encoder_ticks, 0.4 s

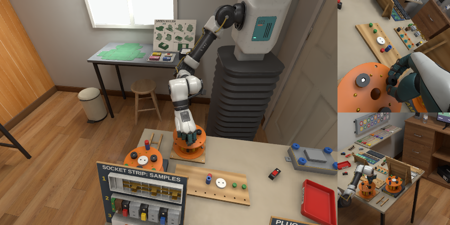R joints 11 36 106 43 -76 -8, 485 -361 112, -1 0 -100, 95 31 -1, 19, tips 15 30 124, 24 64 125, 6 64 125, -10 41 58, -21 40 53. Torso joints 387. Base. Camera 978 -398 685, -76 -6 -65, -5 100 -4
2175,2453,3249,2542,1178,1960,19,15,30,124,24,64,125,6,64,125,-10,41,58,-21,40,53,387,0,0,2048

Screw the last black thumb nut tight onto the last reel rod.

2200,2232,3251,2019,1065,2399,4,17,45,119,23,57,123,6,56,122,-10,41,57,-21,41,51,387,0,0,2048
